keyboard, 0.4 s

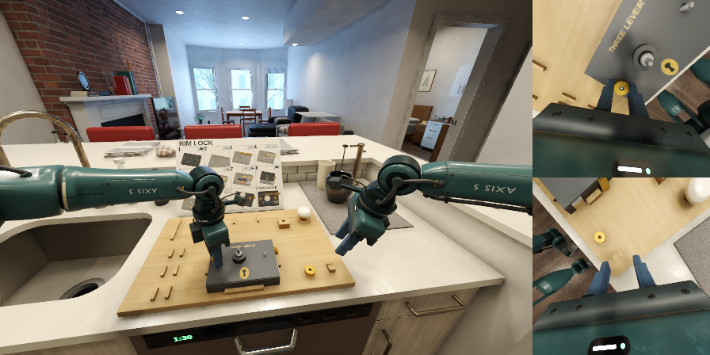R 182 333 357, -28 94 20, 30 -11 95, 41. L -127 382 354, 0 100 0, 50 0 -86, 24. Base. Camera 1358, 0 41 91, 100 0 0

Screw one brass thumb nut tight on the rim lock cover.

L> a1 i1 e47 x24
